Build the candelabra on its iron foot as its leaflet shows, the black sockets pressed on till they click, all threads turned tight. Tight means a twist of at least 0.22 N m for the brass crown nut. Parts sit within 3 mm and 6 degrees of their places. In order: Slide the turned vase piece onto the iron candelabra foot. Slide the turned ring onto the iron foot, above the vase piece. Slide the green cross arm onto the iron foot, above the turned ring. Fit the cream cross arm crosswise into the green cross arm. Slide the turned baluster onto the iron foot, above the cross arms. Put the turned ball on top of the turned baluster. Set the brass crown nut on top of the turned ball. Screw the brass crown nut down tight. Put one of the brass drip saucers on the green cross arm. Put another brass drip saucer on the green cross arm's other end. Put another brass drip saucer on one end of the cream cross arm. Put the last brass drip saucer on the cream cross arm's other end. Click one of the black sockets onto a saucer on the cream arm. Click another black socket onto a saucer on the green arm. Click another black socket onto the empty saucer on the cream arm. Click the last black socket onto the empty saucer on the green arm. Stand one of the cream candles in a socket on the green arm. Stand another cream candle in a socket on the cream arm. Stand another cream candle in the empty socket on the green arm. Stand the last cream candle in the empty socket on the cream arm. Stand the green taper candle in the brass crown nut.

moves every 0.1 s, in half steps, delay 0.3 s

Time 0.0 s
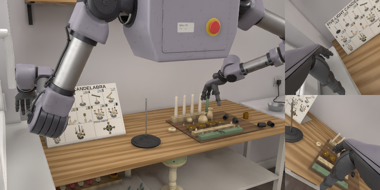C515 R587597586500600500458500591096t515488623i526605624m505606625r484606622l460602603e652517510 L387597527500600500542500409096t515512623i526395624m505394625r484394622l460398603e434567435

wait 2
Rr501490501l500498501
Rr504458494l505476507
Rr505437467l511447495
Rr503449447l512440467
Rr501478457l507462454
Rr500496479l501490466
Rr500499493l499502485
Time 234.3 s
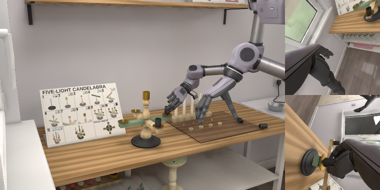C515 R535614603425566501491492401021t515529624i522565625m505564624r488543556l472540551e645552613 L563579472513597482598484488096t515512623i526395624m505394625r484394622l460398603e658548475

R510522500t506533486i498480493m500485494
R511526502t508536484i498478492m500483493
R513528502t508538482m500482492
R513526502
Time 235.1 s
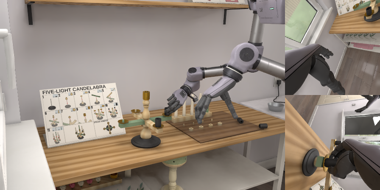C515 R535616603424565501491491401020t510530623i522566625m505565625r488543556l472540551e645552613 L563579472513597482598484488096t515512623i526395624m505394625r484394622l460398603e658548475

R504504501
R500496500
R496488501
hold
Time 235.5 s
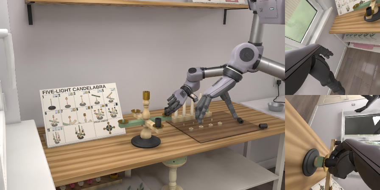C515 R536616603424566501490491401020t510530623i522566625m505565625r488543556l472540551e645552613 L563579472513597482598484488096t515512623i526395624m505394625r484394622l460398603e658548475

R496490501
R496492501
hold
hold
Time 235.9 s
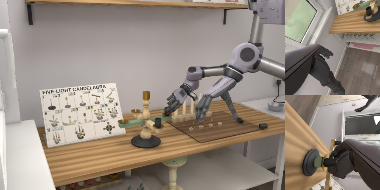C515 R535615603426567501491491401020t512530624i522566625m505565625r488543556l472540551e644552613 L563579472513597482598484488096t515512623i526395624m505394625r484394622l460398603e658548475

R498498500t506538482
R498502500t504530488i499483495m500486494
Rt501511497i500494498m500495498
Rt501500500i500501500m500501500
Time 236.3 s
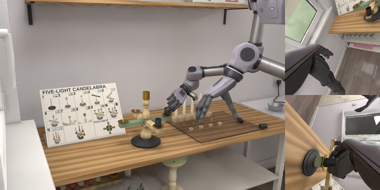C515 R535615603426567501491492401020t512530624i522566625m505565625r488543556l472540551e644552613 L563579472513597482598484488096t515512623i526395624m505394625r484394622l460398603e658548475

Rt501499500
Ri500501500m500501500
Rt499500500
Rt499498500i500502500m500503500
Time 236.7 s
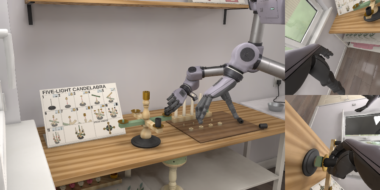C515 R535615603425566501491492401024t512528624i522568626m505566625r488543556l472540551e644552613 L563579472513597482598484488096t515512623i526395624m505394625r484394622l460398603e658548475

Rt501494500i500505500m500505500r500499503l500499502
Rt502494500m500504500r500497506l501498505
Rt502497500i500502500r500497506l501498506
R500496500t502499500m500501500r500498506l500498505
R500474500t501499501i500501500m500502500r500500505l500499504
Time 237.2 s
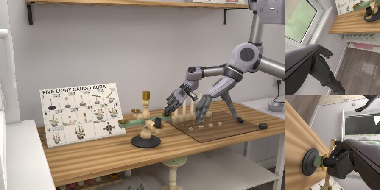C515 R535615603425566501491491401032t512524624i523571626m505570625r488543557l472540552e644552613 L563579472513597482598484488096t515512623i526395624m505394625r484394622l460398603e658548475

R502450500
R506442501502500500500t500496500i500503500m500504500r500500502
R512448500506498499500i500503500
R530480499511496496500
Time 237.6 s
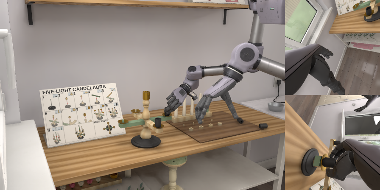C515 R535612603425566501491492401036t515521624i523573626m505572625r489540565l473537558e646552613 L563579472513597482598484488096t515512623i526395624m505394625r484394622l460398603e658548475

R547514504519496493500
R570542518531498491500
R585558534543500489500
R594568551553502487500
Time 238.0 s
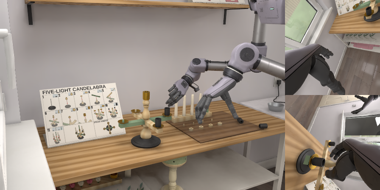C515 R540605603427568504492498400043t514518624i523576626m505576625r489540566l473537559e653552610 L563579472513597482598484488096t515512623i526395624m505394625r484394622l460398603e658548475

R592568561558502486500
R595560567560498486500
R599554566562492483500
R602548562564486481500
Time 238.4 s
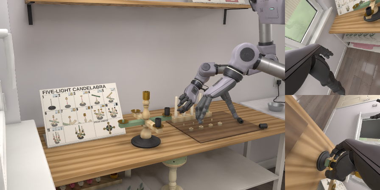C515 R558617612433569526494530405043t514518624i523576626m505576625r489540566l473537559e665550603 L563579472513597482598484488096t515512623i526395624m505394625r484394622l460398603e658548475

R603542557565480479500
R604534551563474477500
R601528545559468476500
R596522538556464472500
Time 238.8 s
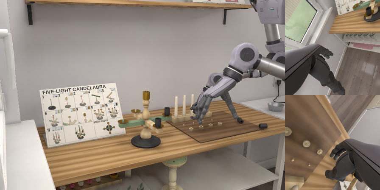C515 R579627627437559551507569428043t514518624i523576626m505576625r489540566l473537559e675547597 L563579472513597482598484488096t515512623i526395624m505394625r484394622l460398603e658548475

R595518532553460468500
R589514523549458467500
R588510517547456466500
R585508512543456466500
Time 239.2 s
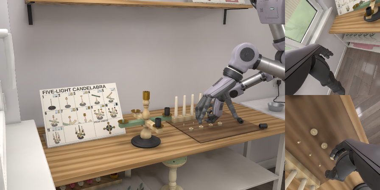C515 R600633637434549558536587467043t514518624i523576626m505576625r489540566l473537559e684542595 L563579472513597482598484488096t515512623i526395624m505394625r484394622l460398603e658548475

R585508510541454465500
R583506508539452465500
R580504504539450465500
R582502502537450465500
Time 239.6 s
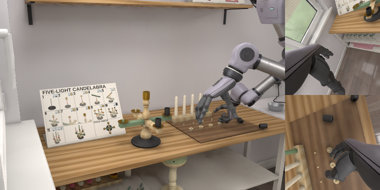C515 R619635640428548551561578512043t514518624i523576626m505576625r489540566l473537559e692538595 L563579472513597482598484488096t515512623i526395624m505394625r484394622l460398603e658548475

R577502499535450466500
R577502499533448466500
R579502497531446466500
R582502494527444467500
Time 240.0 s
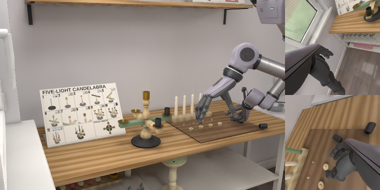C515 R636636640426555538566552554043t514518624i523576626m505576625r489540566l473537559e699533598 L563579472513597482598484488096t515512623i526395624m505394625r484394622l460398603e658548475

R586502491525442467500
R590502491523442468500
R591502488521440468500
R587504487513444471500
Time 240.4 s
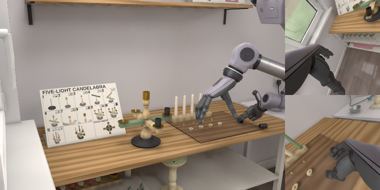C515 R653637638429567522546521586043t514518624i523576626m505576625r489540566l473537559e705527604 L563579472513597482598484488096t515512623i526395624m505394625r484394622l460398603e658548475

R581504486510448476500
R561502489505462483500
R543500493502474487500
R520500497501486494500
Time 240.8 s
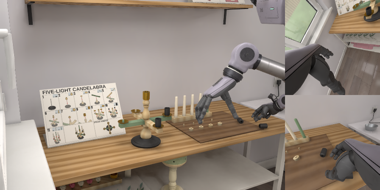C515 R673638635441580504509502600043t514518624i523576626m505576625r489540566l473537559e709523610 L563579472513597482598484488096t515512623i526395624m505394625r484394622l460398603e658548475

hold
hold
hold
R498516502
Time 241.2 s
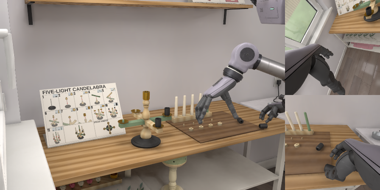C515 R681638633447585496492500600043t514518624i523576626m505576625r489540566l473537559e710521612 L563579472513597482598484488096t515512623i526395624m505394625r484394622l460398603e658548475

R498530502498500502500
R496538501
R500534500
R500532500
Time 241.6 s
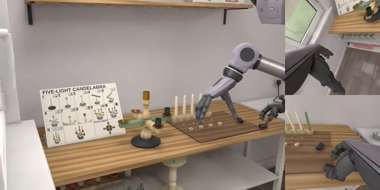C515 R681641634447585496492500600043t514518624i523576626m505576625r489540566l473537559e707525613 L563579472513597482598484488096t515512623i526395624m505394625r484394622l460398603e658548475

R500526500
R500516500
hold
hold
